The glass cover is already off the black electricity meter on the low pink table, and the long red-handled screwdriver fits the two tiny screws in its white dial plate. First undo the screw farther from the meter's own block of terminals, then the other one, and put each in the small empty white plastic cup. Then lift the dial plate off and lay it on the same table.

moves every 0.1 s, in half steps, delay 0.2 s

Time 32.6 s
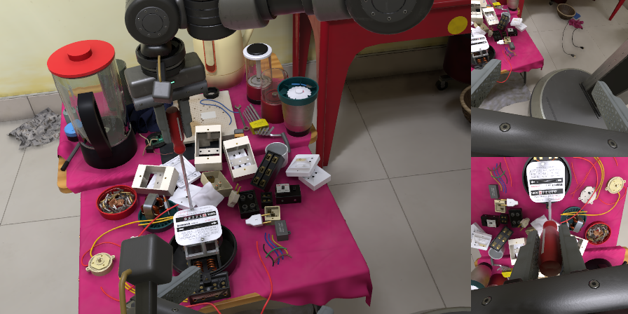C541 R465632417500600500410500457023e540568404 L495596316539549578590495458110e503522223

R501500503501390498500
R501500503501388498500
R500500504500388500500
R500500504500388500500
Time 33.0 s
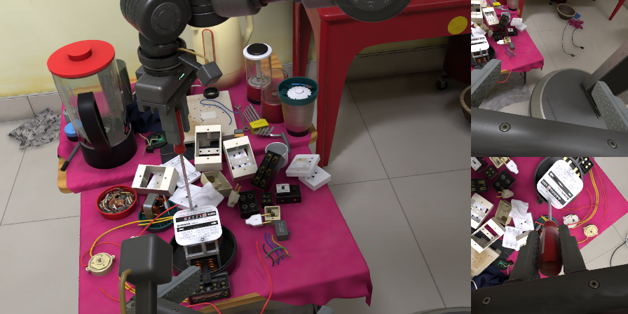C541 R465632418500600500472500404023e536566410 L495596316539549578590495458110e503522223

R500500504500388500500
R500500504501388498500
R497500505501388498500
R495500504500386500500
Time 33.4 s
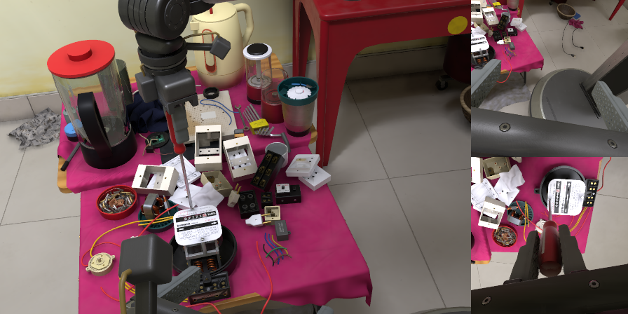C541 R465632418500600500553500415023e532563419 L495596316539549578590495458110e503522223

R496500502498390499500
R497500501500388500500
R496500500500388500500
R496498500500388500500
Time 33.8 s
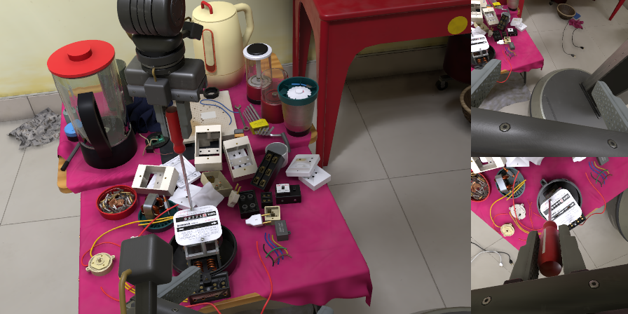C541 R464632419500600500599500484023e526557430 L495596316539549578590495458110e503522223

R497498498500388500500
R497500498500388500500e480478521
R497498498500388500500
R498498496500392500500
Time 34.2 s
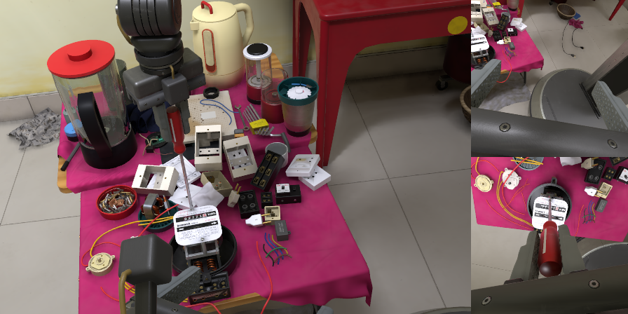C541 R464632419500600500578500563022e522551438 L495596317539549578590495458110e503522223

R498498496500418500500
R499500497500446500500
R500498500500474500500
R500496500
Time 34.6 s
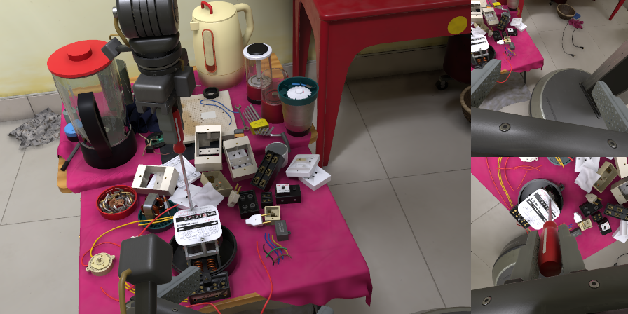C541 R463632418500600500520500598022e518547442 L495596316539549578590495458110e503522223

R500492500
R500486500500508500500
R500486500500546500500
R501488503500588500500e515518483
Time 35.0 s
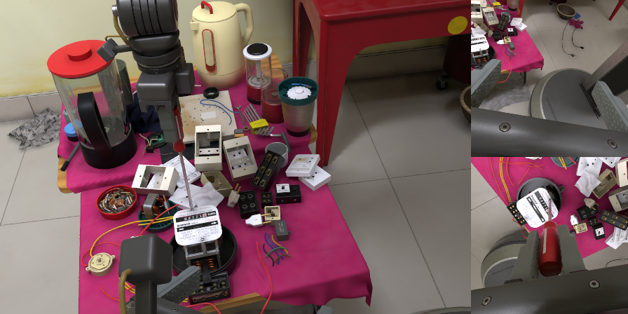C541 R463631418500600500514500599022e517546443 L495596316539549578590495458110e503522223

R503492502500610500500
R505494503500614500500
R503496502500612500500
R503496502500612500500
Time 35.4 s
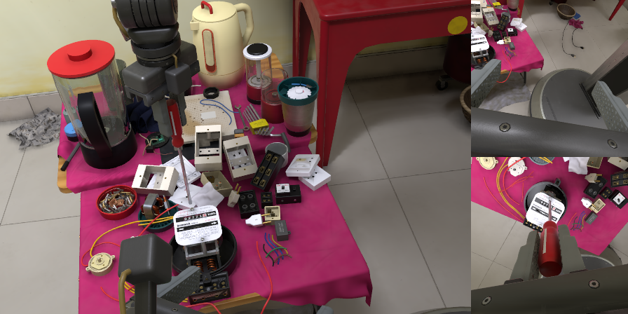C541 R463629419500600500571500571022e520549440 L495596316539549578590495458110e503522223

R504498500501612498500e514524469
R503498499501612498500
R504500498500612500500
R504500498500612500500
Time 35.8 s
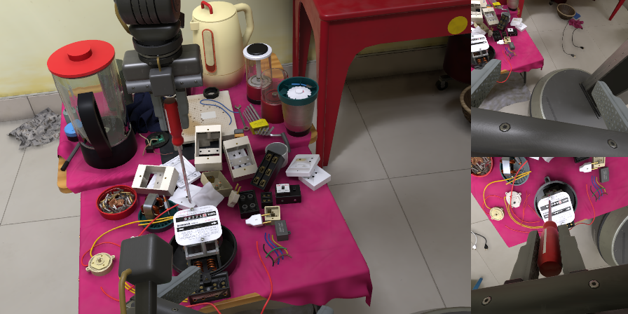C541 R464628419500600500600500495022e523553435 L495596317539549578590495458110e503522223

R504500498500612500500e513524459
R504500498500614500500
R500498496502614501500e521532426
R498498496502612501500e533538403
